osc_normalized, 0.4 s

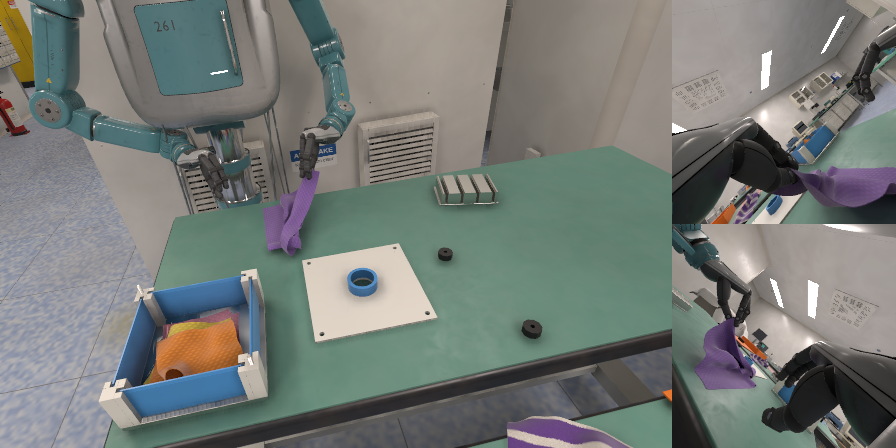R 272 3 76, 61 36 -71, 61 36 71, 44, tips 15 17 125, 21 76 126, 4 76 126. L 318 211 107, 62 -35 -70, -61 35 -71, 0, tips 14 -38 125, 23 -47 124, 5 -47 125. Base. Camera 1102 175 503, -81 10 -57, 18 98 -8

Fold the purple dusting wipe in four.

[0.000, 0.000, 0.000, 0.000, 0.000, 0.000, 0.09, 0.000, 0.000, 0.000, 0.000, 0.000, 0.000, 0.000, 0.000, 0.000, 0.000, -0.001, 0.002, 0.000, 0.000, 0.000, 1.00, 0.000, 0.000, 0.000, 0.000, 0.000, 0.000, 0.000, 0.000, 0.000, 0.000, 0.000, 0.000]
